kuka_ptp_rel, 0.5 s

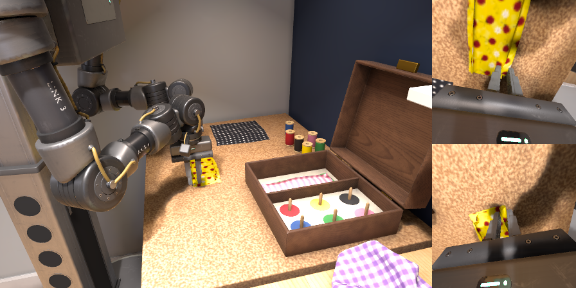R joints 6 3 -62 102 23 -105 121, 294 -6 13, 1 -3 -100, -99 -14 0, 15. L joints -20 0 -16 120 11 -97 -78, 273 157 14, 2 -14 -99, -99 -14 -1, 15. Torso joints 835. Camera 346 -706 461, 2 90 -44, 100 -5 -6

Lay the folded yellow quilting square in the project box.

R: PTP_REL {A1 0.57, A2 -0.49, A3 0.46, A4 -0.93, A5 -0.07, A6 0.16, A7 -0.42}
R: GRIP(2.0)
L: PTP_REL {A1 1.03, A2 -0.38, A3 0.57, A4 -0.71, A5 0.01, A6 -0.32, A7 -0.57}
L: GRIP(2.8)
